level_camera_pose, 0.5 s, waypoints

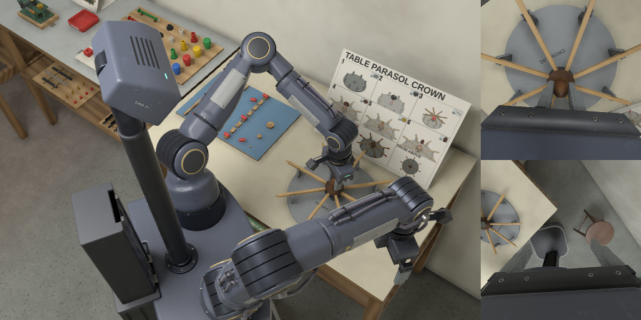R 243 1032 500, 0 100 0, 20 0 -98, 110. L 183 1274 861, -1 100 0, -35 0 94, 26. Base. Camera 1364, -6 80 60, 100 8 0
R561758375500600500520500402110 L546818465499600500465500594026 B500500500

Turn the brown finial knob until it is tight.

L546818465500600500458500591041
